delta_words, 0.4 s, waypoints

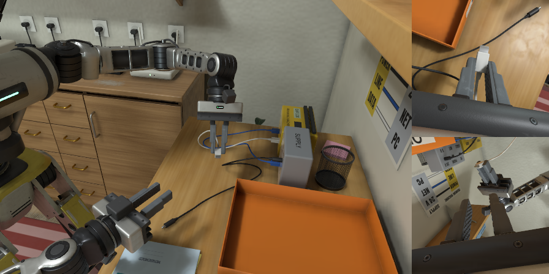R -89 423 435, 63 0 77, -77 0 63, 26. L 37 430 603, -3 89 -45, -100 0 6, 15. Base. Camera 552, 1 55 84, 100 -1 0

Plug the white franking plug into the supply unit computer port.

R left 46 up 12 near 51 cw 9 L right 37 down 2 away 38 ccw 30 close 15 B500500500
